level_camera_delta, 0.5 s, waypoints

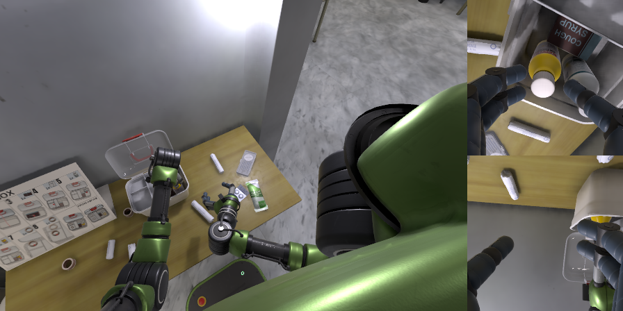R -69 774 337, -40 58 71, -81 14 -57, 63, tips 0 -41 146, 12 40 147, -12 40 147. L -255 805 403, 5 100 -1, -75 4 65, 37, tips 0 27 146, 12 -26 147, -12 -26 147. Base. Camera 946, 0 84 54, 100 0 0

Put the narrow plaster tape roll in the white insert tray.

R500500500500500500501t500500500i500500500m500500500 L420471434496436487500t500500500i500501500m500499500 B500500500
